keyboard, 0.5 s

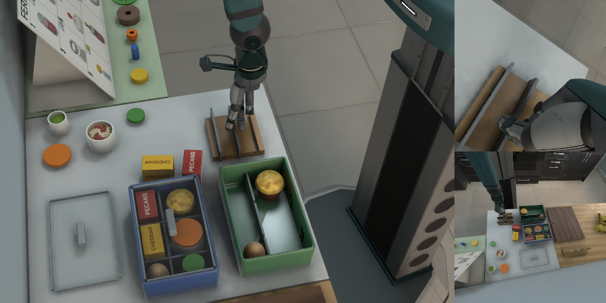R 38 1024 878, 2 80 -60, 5 60 80, 0, tips 48 48 118, 21 45 120, 6 38 69. Camera 1076, 0 78 62, 100 0 0

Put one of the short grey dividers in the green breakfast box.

> a5 f15
